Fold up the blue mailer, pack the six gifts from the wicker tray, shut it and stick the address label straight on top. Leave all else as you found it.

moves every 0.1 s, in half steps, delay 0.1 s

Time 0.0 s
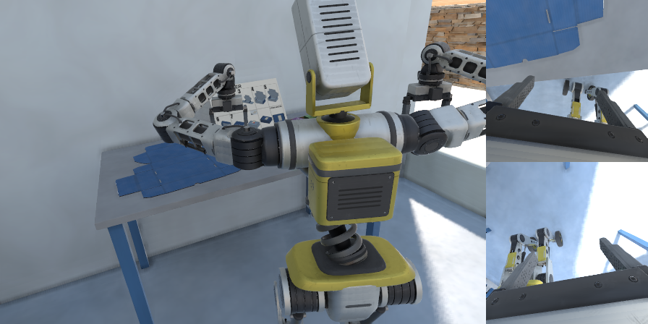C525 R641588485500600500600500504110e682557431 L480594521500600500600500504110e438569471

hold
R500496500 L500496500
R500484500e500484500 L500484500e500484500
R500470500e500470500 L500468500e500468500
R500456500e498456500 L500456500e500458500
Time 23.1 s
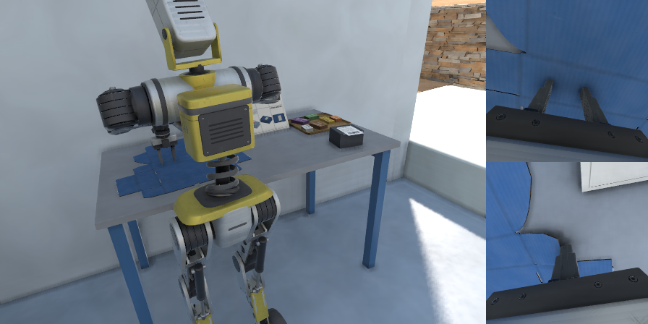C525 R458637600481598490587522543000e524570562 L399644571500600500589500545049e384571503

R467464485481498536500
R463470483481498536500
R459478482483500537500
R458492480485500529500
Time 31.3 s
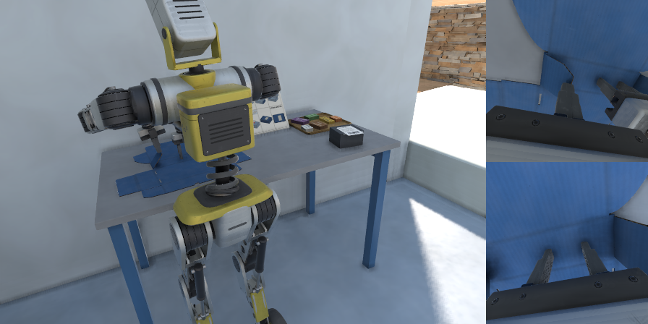C525 R420644581500600500589500545051e485571556 L393622566508600505589490545000e368562495

R502478498 L491494417495500506500e442492447
R510456479 L487512392496500504500
R522446452 L490514389
R538462431e562484525 L492514389498500502500
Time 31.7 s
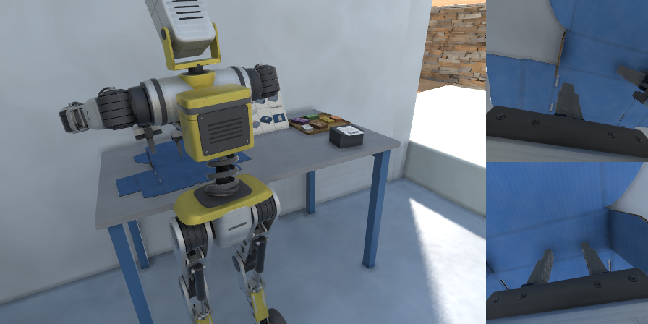C525 R423636577500600500589500545051e492568560 L391624547505600503589494545000e355561481

R543484415e559490519 L490516389498500504500
R548496408 L490514389
R548496406 L489514391496500502500
R548496406 L489514391496500502500
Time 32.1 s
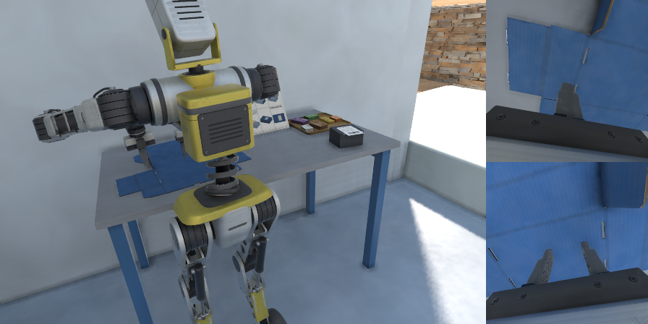C525 R434633555500600500589500545051e504567563 L388627521503600502589497545000e346562463

R548498406 L489514391496500504500e475490416
R548498406 L489514391e481486414
R546500410 L491512399498500504500
R541512419 L493508437
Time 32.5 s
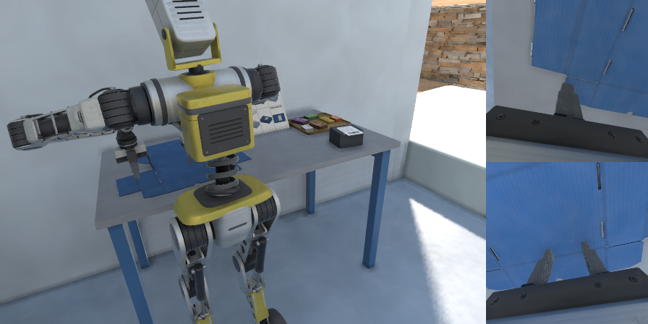C525 R443633538500600500590500545051e510570562 L386629500500600501589500545000e342559445

R534528433 L498504478
R521546462e503522490
R507552487 L500500502
R500544498 L500500502
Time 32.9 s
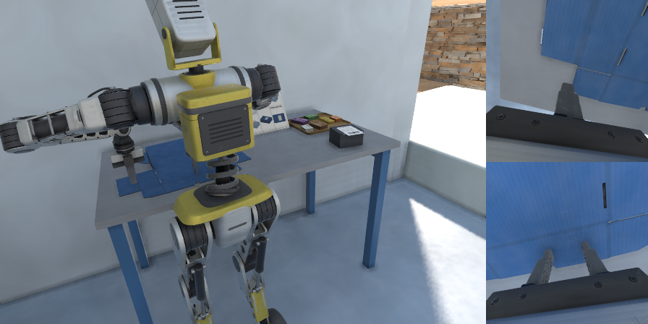C525 R447641528500600500590500544051e511575560 L386629498500600500589500545000e342559442

R498534500
R498518500
hold
hold
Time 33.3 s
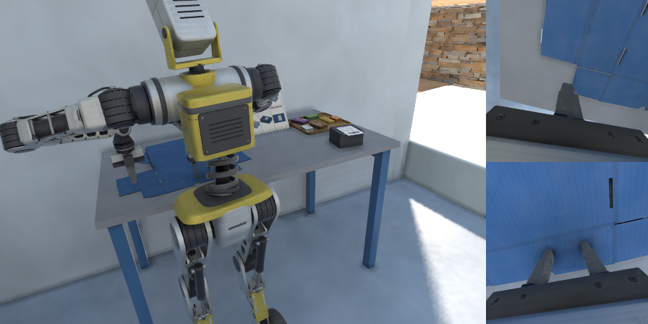C525 R447644528500600500590500545050e511576560 L386630498500600500589500545000e342559443

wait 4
L498498500
hold
hold
hold
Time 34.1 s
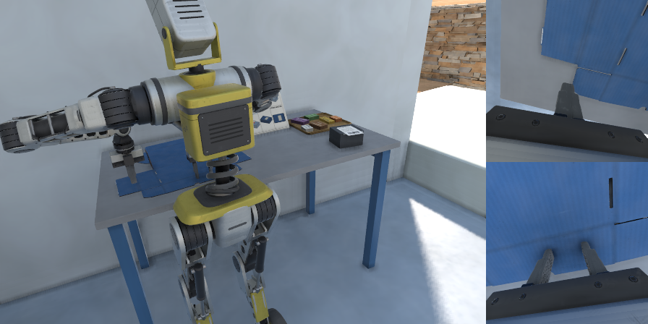C525 R447644528500600500590500545050e511576560 L386629497500600500589500545000e342559442

L498540500
L498578500
L500578500498502498500
L502552502
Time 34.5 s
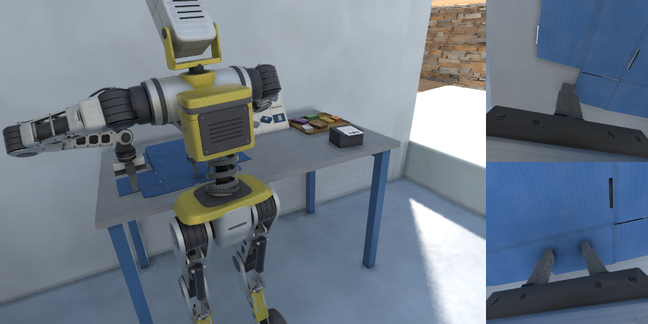C525 R447644528500600500590500545050e511576560 L386641497500600499589500545000e343564444

L508528505
L515510509
L517502510
L509498507502500496500
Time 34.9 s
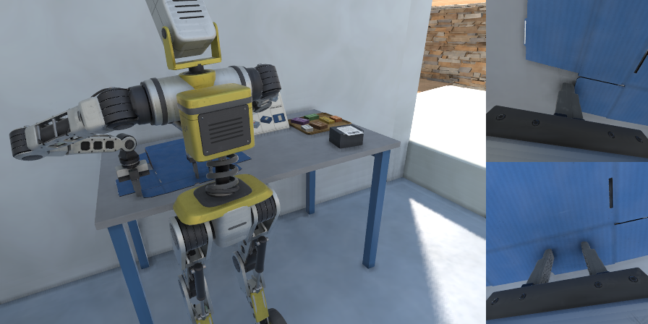C525 R447644528500600500590500545050e511576560 L388644498500600499589500545000e344566446

L508484505509500485500
L509466507515500471500
L515458509519500464500
L521456512519500462500
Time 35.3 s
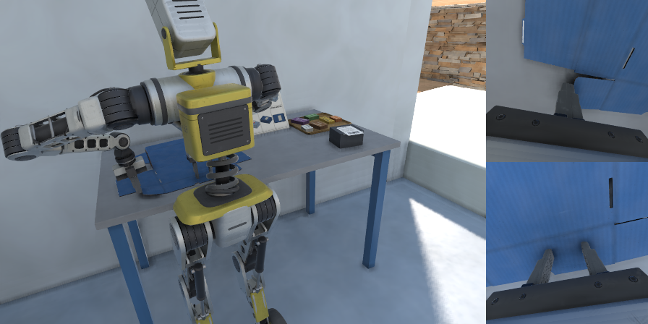C525 R447644528500600500590500545050e511576560 L389638499520598510587478544000e343562437

L527458514519502462500
L531462515519502462500
L535468517519500462500
L537476517517500463500
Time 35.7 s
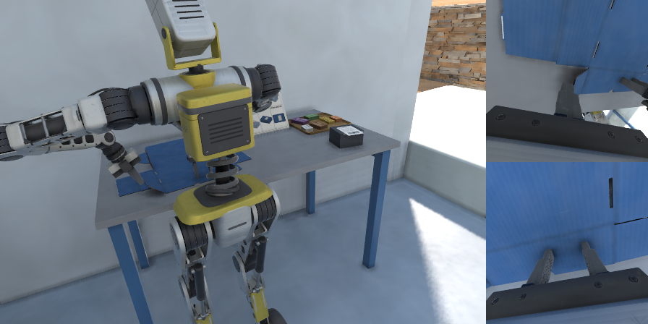C525 R447644528500600500590500545050e511576560 L394630502542588521579453539000e343558428

L540490520515500471500
L544504522510500481500
L552516525498500500500e496520548
L552512529490500517500
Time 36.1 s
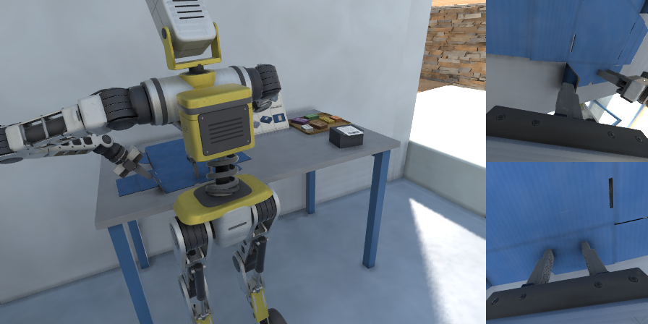C525 R447644528500600500590500545050e511576560 L403630506553581526572441536000e343561431

L550510526486500527500
L546516524483500531500
L538522521485500529500
L532528519488500525500
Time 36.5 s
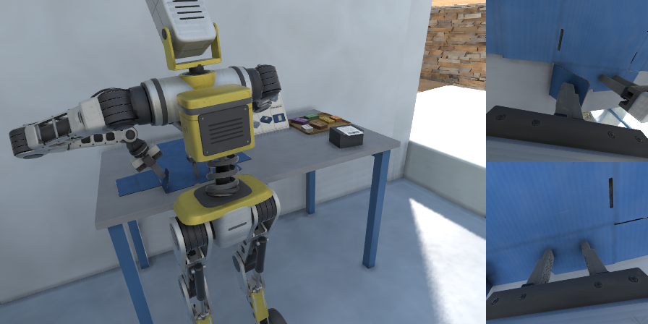C525 R447644528500600500590500545050e511576560 L414634511532594515584465542000e345567452

L525532516490500519500
L519532512493500513500
L511530507495500510500
L508524505
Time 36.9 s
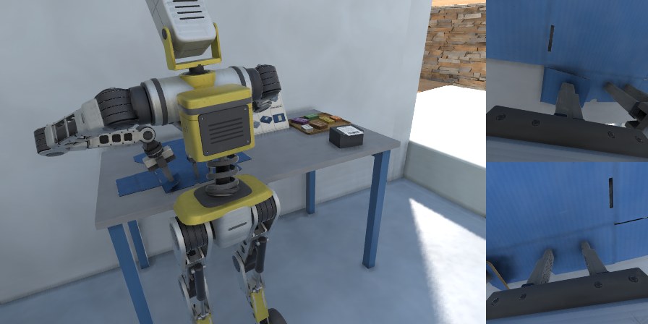C525 R447644528500600500590500545050e511576560 L418639513523597511587475543000e349571464

L502514502
L500506500500500500500
hold
L500496500498500502500
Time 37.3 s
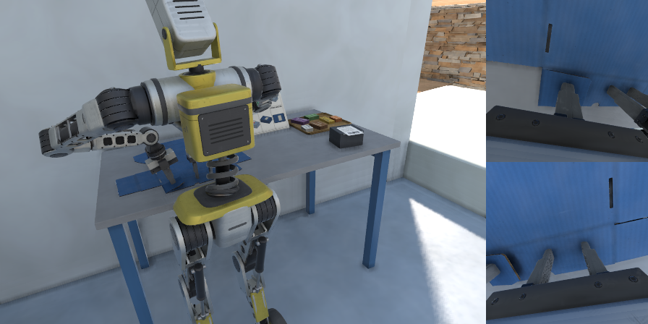C525 R447644528500600500590500545050e511576560 L418641514522597511587475543000e350572464

L502464502495500508500
L506428505493500513500e504464543
L507412507490500517500e509454557
R500514502 L509422507490500519532e517458562
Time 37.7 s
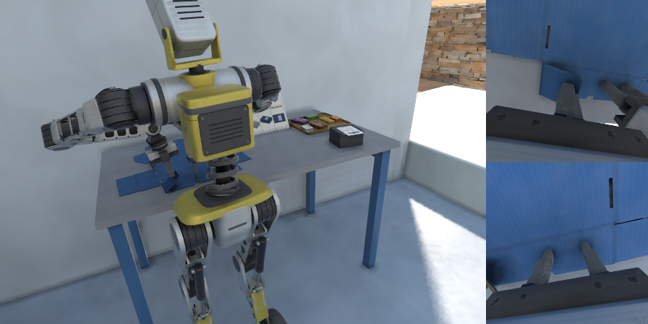C525 R447644528500600500590500545050e511576560 L419628514513599507588485544000e351566472

R500498502 L519476512490500517500
R502478504500500500495 L529534517491500513535
R515450509 L529568515493500509500
R533438517500500500489 L523576510497500508500
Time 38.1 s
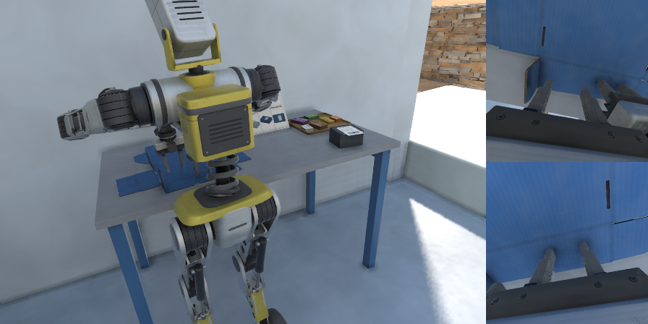C525 R450637530500600500590500545034e513574561 L425634517502600500589498545050e359568484

R556456527e565460512 L512568505
R573480536500500500489 L504554502500500502500
R581490541 L500540500
R583492541500500500489 L502530500
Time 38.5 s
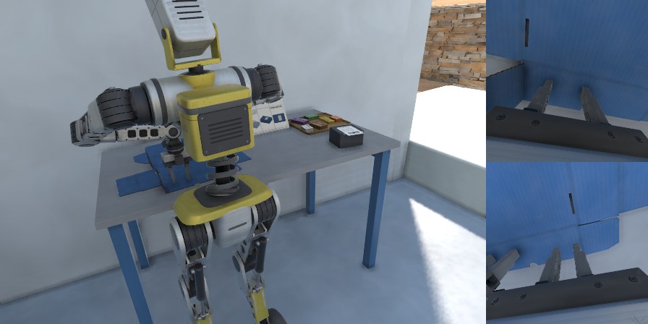C525 R465631538500600500590500544012e530567562 L426644517500600500589500545050e363574485

R583492541 L500518500
R583494541498500500488
R581494543
R575494541500500498500
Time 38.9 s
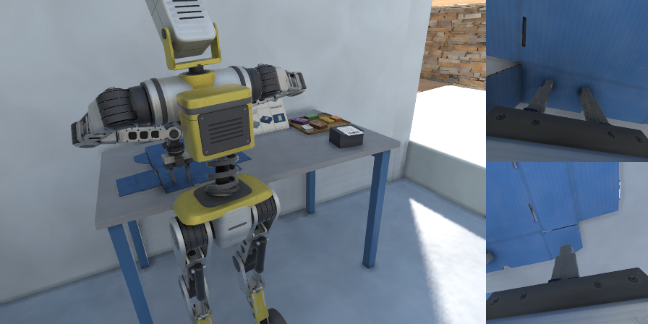C525 R481630545499600499590501544000e551560555 L426644517500600500589500545050e363574485

R548496524
R517500510
hold
hold
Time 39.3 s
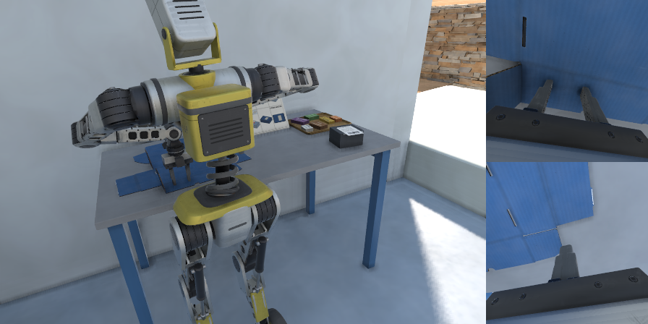C525 R487629548500600500590500545000e557558551 L426644517500600500589500545050e363574485

hold
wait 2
R498502504
hold
hold
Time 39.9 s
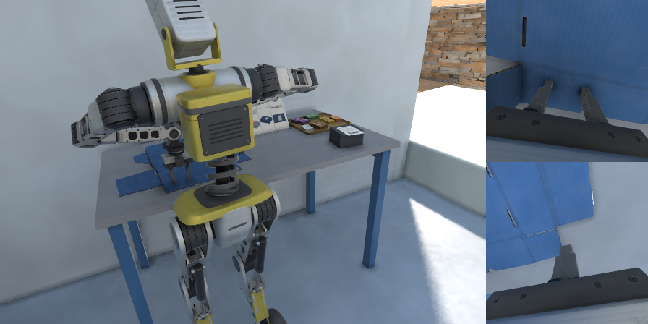C525 R487630548500600500590500544000e557558551 L426644517500600500589500545050e363574485

hold
R500538500e494508503
R500574498500498500500e490524503
R502574498e488526503
R500552500
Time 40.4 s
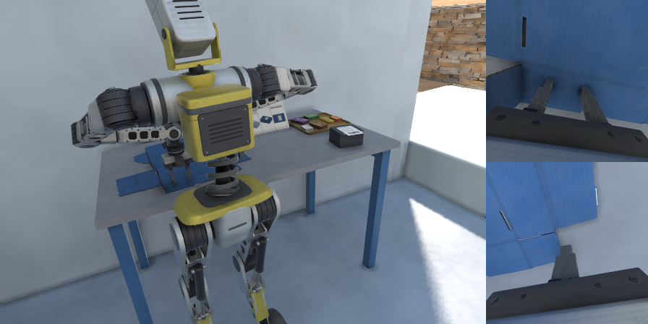C525 R487641548500600500589500545000e555562552 L426644517500600500589500545050e363574485

R490528497
R483510492
R483502492500500502500
R490498497498500504500
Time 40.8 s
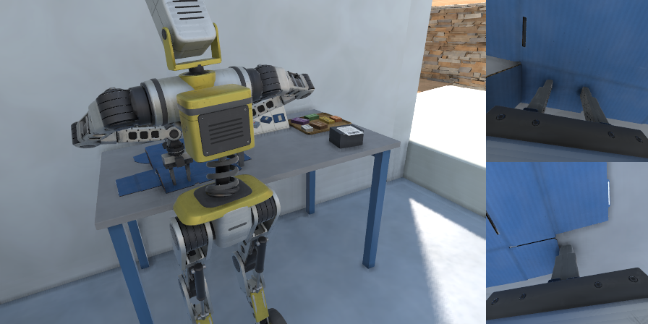C525 R486644547501600500589499545000e552564553 L426644517500600500589500545050e363574485

R488482497490498517500
R486466495485500531500
R481456492483500539500
R477456490481498538500
